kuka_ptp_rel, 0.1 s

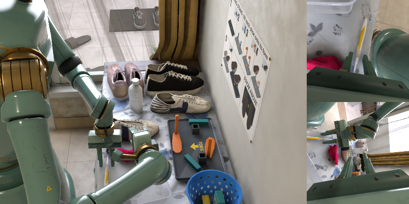R joints 17 49 -17 111 138 -80 -150, 413 -166 202, -6 95 -32, 0 32 95, 30. L joints 42 7 -76 96 58 -96 2, 331 -84 17, -6 -26 -96, -97 23 0, 30. Torso joints 121. Base. Camera 242 -994 1028, 21 74 -63, 96 -28 0

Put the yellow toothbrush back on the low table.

R: PTP_REL {A1 3.14, A2 0.94, A3 -2.90, A4 1.08, A5 -6.15, A6 1.92, A7 7.17}
L: PTP_REL {A1 0.78, A2 -0.09, A3 0.59, A4 3.23, A5 2.84, A6 -4.54, A7 3.41}
